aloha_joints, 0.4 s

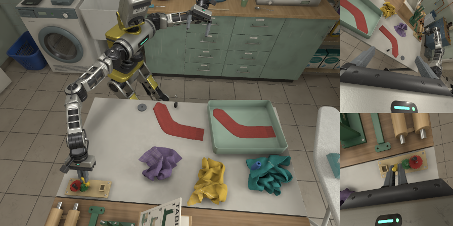R joints 78 92 -73 51 -104 72 27, 302 -803 922, 17 -39 -91, -91 -41 1, 9. L joints 88 41 -38 102 -70 85 26, 420 87 1202, 21 -79 -57, -74 -52 43, 110. Torso joints 336. Base. Camera 798 -898 1835, -30 53 -80, 87 48 -1
[1.543, 0.722, -0.661, 1.775, -1.223, 1.490, 0.454, 1.00, 1.364, 1.598, -1.281, 0.891, -1.817, 1.249, 0.467, 0.08, 0.336, 0.000, 0.000, 0.000]

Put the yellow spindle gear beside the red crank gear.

[1.543, 0.721, -0.662, 1.775, -1.223, 1.490, 0.454, 1.00, 1.342, 1.602, -1.302, 0.894, -1.793, 1.213, 0.476, 0.00, 0.336, 0.000, 0.000, 0.000]
